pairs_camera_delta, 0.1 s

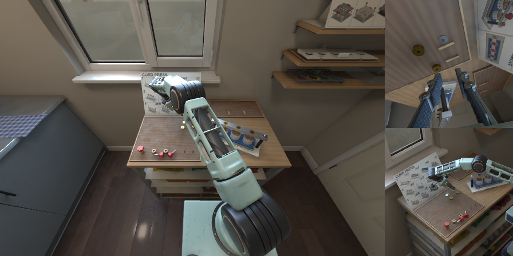R -21 -80 853, 59 53 61, 11 -80 59, 34. Base. Camera 1561, 0 -65 -76

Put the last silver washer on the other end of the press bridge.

position x=+0 y=+1 z=+3 rotation rx=+4.0 ry=+4.7 rz=+13.8 | base forward=+0 left=+0 turn_left=+0.0
